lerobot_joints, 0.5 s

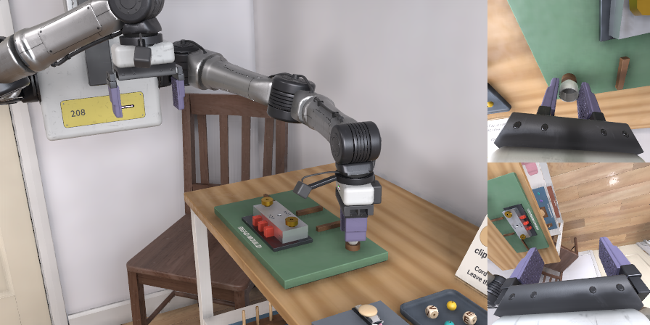R joints 100 2 -72 59 -90 111 -121, 592 24 324, 0 0 -100, 0 -100 0, 94. L joints 79 30 -75 42 77 -89 -100, 699 367 60, 0 0 -100, -93 36 0, 33. Torso joints 324. Camera 1488 -138 527, -89 33 -33, 36 93 -5
{"right_j1.pos": 100.5, "right_j2.pos": 2.2, "right_j3.pos": -71.9, "right_j4.pos": 59.3, "right_j5.pos": -90.2, "right_j6.pos": 111.2, "right_j7.pos": -121.3, "right_grip.pos": 100, "left_j1.pos": 79.1, "left_j2.pos": 30.4, "left_j3.pos": -75.5, "left_j4.pos": 42.4, "left_j5.pos": 77.0, "left_j6.pos": -89.0, "left_j7.pos": -100.1, "left_grip.pos": 35, "t1.pos": 323.9}

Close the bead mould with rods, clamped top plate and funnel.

{"right_j1.pos": 100.5, "right_j2.pos": 2.1, "right_j3.pos": -71.9, "right_j4.pos": 59.2, "right_j5.pos": -90.2, "right_j6.pos": 111.2, "right_j7.pos": -121.3, "right_grip.pos": 100, "left_j1.pos": 80.0, "left_j2.pos": 30.8, "left_j3.pos": -75.9, "left_j4.pos": 43.1, "left_j5.pos": 77.5, "left_j6.pos": -89.8, "left_j7.pos": -99.7, "left_grip.pos": 19, "t1.pos": 323.7}
